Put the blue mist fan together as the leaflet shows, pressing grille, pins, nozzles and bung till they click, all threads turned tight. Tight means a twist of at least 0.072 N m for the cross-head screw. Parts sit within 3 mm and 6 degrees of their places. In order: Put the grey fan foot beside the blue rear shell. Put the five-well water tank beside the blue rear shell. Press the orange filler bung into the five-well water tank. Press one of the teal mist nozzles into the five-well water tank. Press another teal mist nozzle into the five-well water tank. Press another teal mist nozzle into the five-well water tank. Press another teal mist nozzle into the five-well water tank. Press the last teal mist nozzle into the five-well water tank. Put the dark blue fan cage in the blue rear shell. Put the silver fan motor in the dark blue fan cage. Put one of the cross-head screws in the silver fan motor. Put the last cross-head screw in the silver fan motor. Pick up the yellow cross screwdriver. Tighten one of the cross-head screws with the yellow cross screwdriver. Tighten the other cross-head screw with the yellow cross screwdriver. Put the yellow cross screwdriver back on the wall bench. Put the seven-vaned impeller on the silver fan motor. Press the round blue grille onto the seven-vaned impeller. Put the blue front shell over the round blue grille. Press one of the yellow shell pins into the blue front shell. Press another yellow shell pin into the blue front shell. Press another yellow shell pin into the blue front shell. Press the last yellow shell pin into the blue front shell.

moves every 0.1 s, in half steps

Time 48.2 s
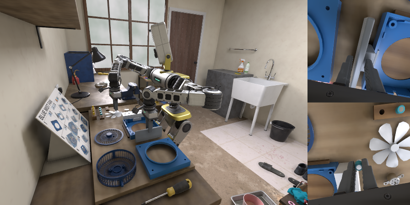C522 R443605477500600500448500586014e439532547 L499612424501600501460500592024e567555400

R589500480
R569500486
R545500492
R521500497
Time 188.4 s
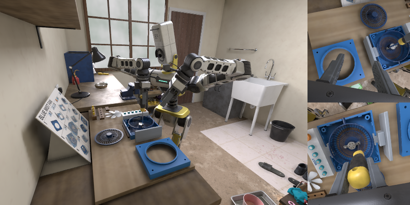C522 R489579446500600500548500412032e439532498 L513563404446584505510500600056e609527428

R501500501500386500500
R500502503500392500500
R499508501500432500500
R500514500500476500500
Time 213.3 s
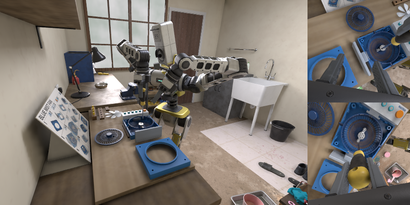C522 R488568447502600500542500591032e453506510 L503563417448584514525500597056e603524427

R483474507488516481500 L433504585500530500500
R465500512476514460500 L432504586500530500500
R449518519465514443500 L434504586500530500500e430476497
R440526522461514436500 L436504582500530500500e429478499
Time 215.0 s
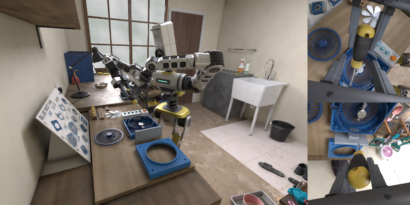C522 R471572453557571459559500581032e416531544 L476571449457584531558500581049e572518425

L480542517
L482534514
L491520508
hold
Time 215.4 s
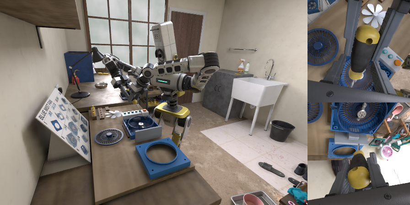C522 R471572453557571459559500581032e416531544 L473578452457584531558500581049e567519424

L500500500
L500498500500500500461
hold
L500500500
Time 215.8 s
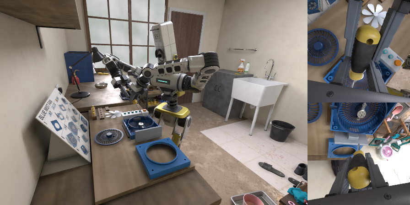C522 R471572453557571459559500581032e416531544 L473578452457584531558500581031e567519424

hold
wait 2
R500500500500500500526
hold
hold
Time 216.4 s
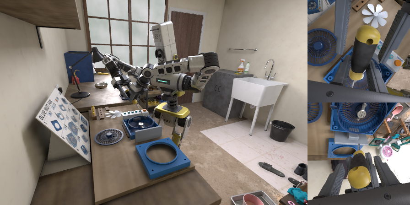C522 R471572453557571459559499581058e416531544 L473578452457584531558500581031e567519424

hold
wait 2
R495494503
R485482511
R473464521
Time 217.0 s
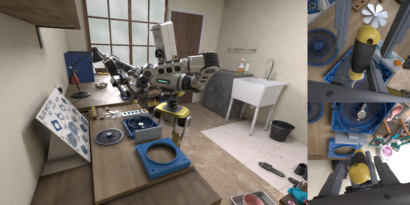C522 R468570454557571459559499581058e416531545 L473578452457584531558500581031e567519424

R462452528
R462452528 L505500491497506500500
R470462522 L514504475493514502500
R481478512 L524508452490526502500
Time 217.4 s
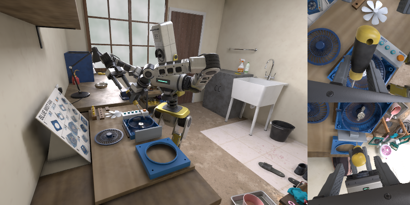C522 R462561459557571459559500581058e416531552 L474578449458585531562502578031e568520423

R493490505 L537514428483540501500
L546518412477548501500
L549518405476552503500
L552518402476554503500
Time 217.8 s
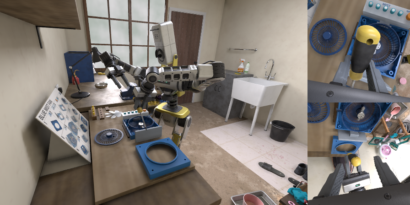C522 R461560460557571459559500581058e416531553 L485582429468590531587514547031e573528418

L551520401473556503500
L551520401473556503500
L551518401475556502500
L550518398475554502500e507514495
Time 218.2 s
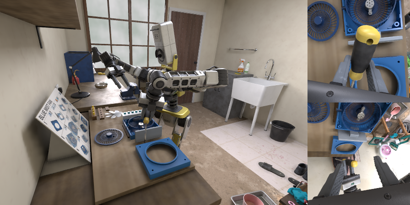C522 R461560460557571459559500581058e416531553 L496587407478594525598521505031e577535416

L549518399475554504500e507512495
L549518399475556504500
L549518399473556503500
L548518398473556503500
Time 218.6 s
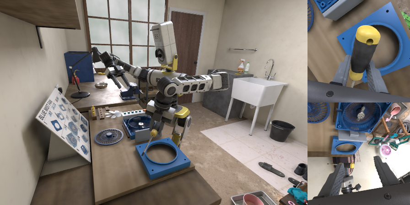C522 R461560460557571459559500581058e416531553 L507591385484598515590520461031e578538414

R499500501 L548516398473556503500
L548516398475556502500
L546516399473556503500
L543520400475554504500
